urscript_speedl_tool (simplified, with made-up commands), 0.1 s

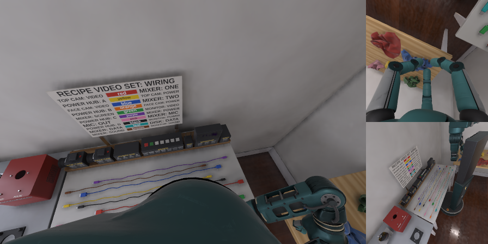R 448 622 -28, 29 95 -12, -2 13 99, 19, tips 0 -18 152, 15 9 152, -15 9 152. Base. Head 13 53. Camera 879, 0 80 60, 100 0 0

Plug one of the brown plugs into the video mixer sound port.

speedl(in_tool([0.000, 0.000, 0.000, 0.00, 0.00, 0.00]), a=5)
rq_move(222)
set_thumb([0.000, 0.000, 0.000])
set_index([0.000, 0.000, 0.000])
set_middle([0.000, 0.000, 0.000])
set_base([-0.005, 0.000, 0.63])
set_head([0.00, 0.00])
